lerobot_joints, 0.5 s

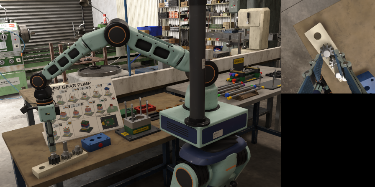R joints -63 56 -10 68 10 57 152, 365 530 106, 0 0 -100, 98 -18 0, 33. Torso joints 425. Base. Camera -723 800 608, 80 -54 -27, -57 -82 -5
{"j1.pos": -63.4, "j2.pos": 56.5, "j3.pos": -10.3, "j4.pos": 67.7, "j5.pos": 10.2, "j6.pos": 56.9, "j7.pos": 152.4, "grip.pos": 24, "t1.pos": 424.7, "forward.pos": 0.0, "left.pos": 0.0, "turn_left.pos": 0.0}

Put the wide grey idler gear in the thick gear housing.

{"j1.pos": -63.6, "j2.pos": 58.5, "j3.pos": -10.1, "j4.pos": 68.2, "j5.pos": 10.5, "j6.pos": 54.4, "j7.pos": 152.5, "grip.pos": 24, "t1.pos": 424.7, "forward.pos": 0.1, "left.pos": 0.1, "turn_left.pos": 0.0}
